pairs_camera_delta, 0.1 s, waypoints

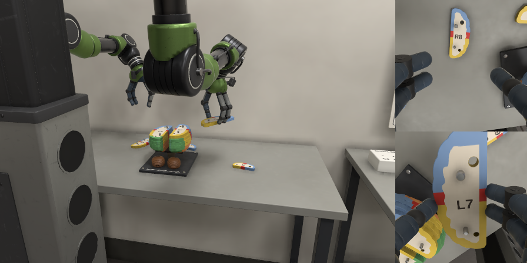R 61 -49 994, 2 95 31, 63 23 -74, 48, tips 0 -33 145, 12 32 146, -12 32 147. L -233 -121 1195, 0 95 32, 87 16 -47, 60, tips 0 39 146, 12 -38 147, -12 -37 146. Base. Camera 452, 0 -95 -32

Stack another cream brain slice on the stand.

R: position x=-82 y=-21 z=+12 rotation rx=-0.1 ry=-15.3 rz=-4.6 grip=-14 thumb thumb_x=+0 thumb_y=+13 thumb_z=-2 index index_x=+0 index_y=-12 index_z=-2 middle middle_x=+0 middle_y=-11 middle_z=-2 | L: position x=+0 y=+0 z=+0 rotation rx=+0.2 ry=-0.4 rz=+0.0 thumb thumb_x=+0 thumb_y=+0 thumb_z=+0 index index_x=+0 index_y=+1 index_z=+0 middle middle_x=+0 middle_y=+1 middle_z=+0 | base forward=+0 left=+0 turn_left=+0.0
